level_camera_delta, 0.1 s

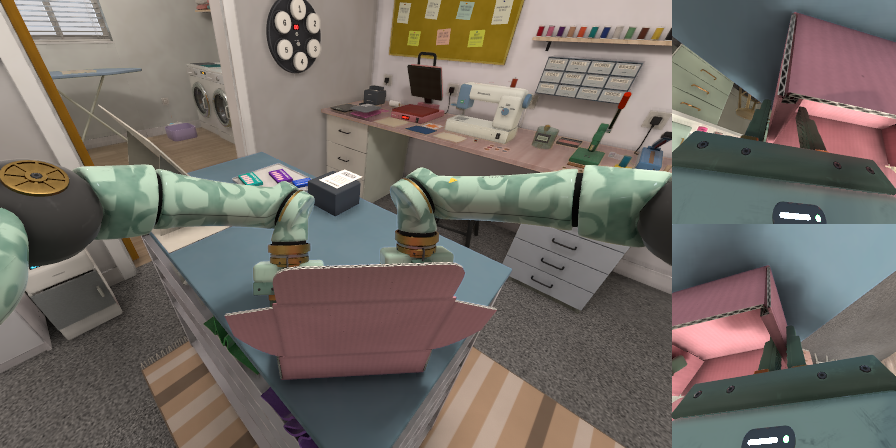R 141 413 321, 3 92 -38, 100 -1 6, 9. L -66 422 287, 4 83 -56, 100 0 6, 36. Base. Head 0 35. Camera 1307, 1 57 82, 100 -2 0

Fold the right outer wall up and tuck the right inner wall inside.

R501501501500501499497 L492505499498500500488 B500500500
